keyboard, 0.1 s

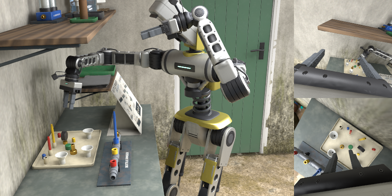R -393 505 1429, -18 96 -23, -76 1 65, 36. L -14 148 1177, -96 28 -3, -2 5 100, 110. Base. Camera 1529, -1 32 95, 100 3 0

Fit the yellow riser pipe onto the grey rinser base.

R> a21 f8 w7 e3
